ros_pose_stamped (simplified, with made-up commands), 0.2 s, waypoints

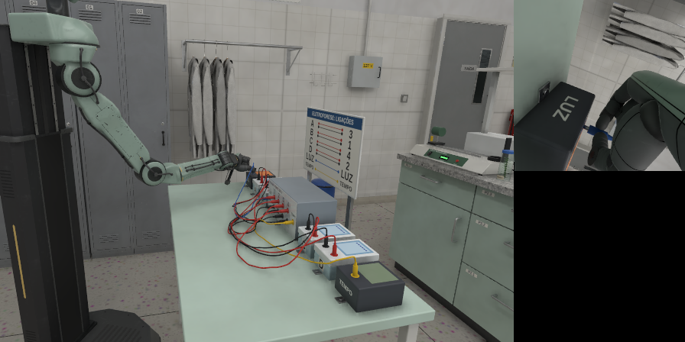R 535 659 91, 75 58 -32, -61 80 4, 0, tips 21 43 129, 24 66 132, 8 55 75, -13 52 67. Base. Camera 874 -1022 528, -18 95 -25, 98 20 3
pose: {position: {x: 0.5350, y: 0.6589, z: 0.0914}, orientation: {x: -0.250, y: 0.773, z: 0.200, w: 0.548}}
gripper: {position: 0.0000}
thumb: {thumb_x: 0.0206, thumb_y: 0.0427, thumb_z: 0.1288}
index: {index_x: 0.0245, index_y: 0.0662, index_z: 0.1319}
middle: {middle_x: 0.0083, middle_y: 0.0545, middle_z: 0.0754}
ring: {ring_x: -0.0134, ring_y: 0.0520, ring_z: 0.0667}
base: {forward: 0.0000, left: 0.0000, turn_left: 0.000}

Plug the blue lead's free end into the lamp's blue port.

pose: {position: {x: 0.5349, y: 0.6595, z: 0.0863}, orientation: {x: -0.250, y: 0.774, z: 0.200, w: 0.547}}
thumb: {thumb_x: 0.0235, thumb_y: 0.0527, thumb_z: 0.1243}
index: {index_x: 0.0270, index_y: 0.0557, index_z: 0.1254}
middle: {middle_x: 0.0083, middle_y: 0.0546, middle_z: 0.0749}
ring: {ring_x: -0.0134, ring_y: 0.0520, ring_z: 0.0677}
